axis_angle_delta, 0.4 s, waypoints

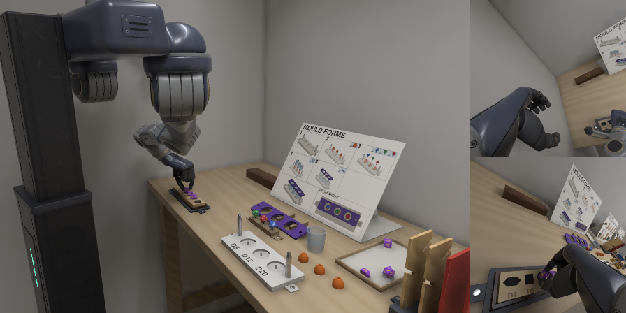R 375 214 45, 7 -8 -99, 65 -75 11, 5, tips 15 33 124, 15 61 126, 7 45 63, -10 42 56, -22 42 51. L 383 380 451, 0 -2 -100, -100 3 0, 54, tips 15 -12 124, 21 -81 126, 4 -82 125, -13 -82 122, -28 -84 109. Base. Camera -291 -759 469, 66 70 -26, 73 -69 -1

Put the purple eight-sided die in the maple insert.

right position: 0.0 0.0 -0.5; rotation: 0.58 0.80 0.13 0.1; gripper: 0.0; thumb: 0.1 1.0 -0.3; index: 0.2 -1.2 -0.4; middle: 0.0 0.0 0.0; ring: 0.0 0.0 0.0; little: 0.1 -0.1 0.0
left position: 0.0 0.0 0.0; gripper: 5.5; thumb: 0.0 0.0 0.0; index: 0.0 0.0 0.0; middle: 0.0 -0.1 0.0; ring: 0.0 0.0 0.0
